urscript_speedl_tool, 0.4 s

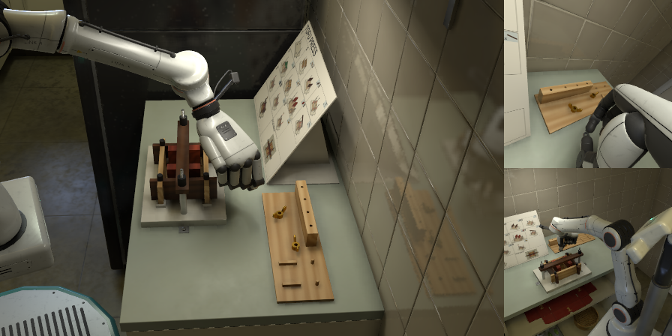R 6 877 1034, 9 99 7, 64 -1 -77, 0, tips 24 51 154, 26 81 156, 9 63 93, -14 60 83, -30 58 75. Base. Camera 950, 2 62 78, 100 -3 0

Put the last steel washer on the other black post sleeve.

speedl(in_tool([-0.165, -0.067, -0.168, -0.01, 0.29, 0.11]), a=5)
rq_move(254)
set_thumb([0.002, 0.005, 0.000])
set_index([0.002, -0.003, -0.003])
set_middle([0.000, 0.002, -0.009])
set_ring([-0.002, 0.002, -0.008])
set_little([-0.001, 0.000, -0.003])
set_base([0.000, 0.000, 0.000])
